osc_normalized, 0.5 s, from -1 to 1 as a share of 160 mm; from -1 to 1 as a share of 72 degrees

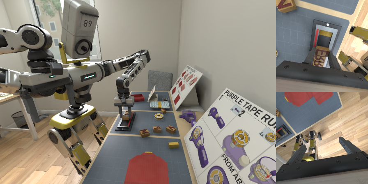R 263 -309 262, 0 0 -100, 0 -100 0, 110. L 298 53 46, 0 0 -100, -96 -27 0, 41. Base. Camera 658 -536 437, -39 86 -33, 91 40 -4

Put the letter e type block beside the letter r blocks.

[0.000, 0.000, 0.000, 0.000, 0.000, 0.000, -1.00, -0.002, 0.019, -0.069, 0.000, 0.000, 0.000, 0.46, 0.000, 0.000, 0.000]
